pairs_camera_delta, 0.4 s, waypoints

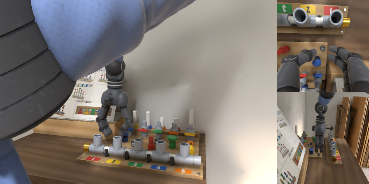R -96 160 865, -2 99 15, -95 -7 31, 37, tips 0 -30 176, 15 29 178, -15 29 178. Camera 1168, -1 -99 -14

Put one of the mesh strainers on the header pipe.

position x=+1 y=+7 z=+0 grip=-6 thumb thumb_x=+0 thumb_y=+4 thumb_z=+0 index index_x=+0 index_y=-5 index_z=+0 middle middle_x=+0 middle_y=-5 middle_z=+0
